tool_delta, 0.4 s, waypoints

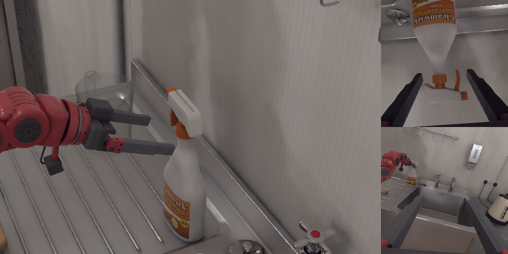R -556 498 154, 86 7 51, 51 -15 -84, 80. L -46 615 851, 80 42 43, -47 0 88, 80. Camera 830, 1 58 82, 100 -2 0

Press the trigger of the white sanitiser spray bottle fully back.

R500500501500500500500 L488500555501500500500
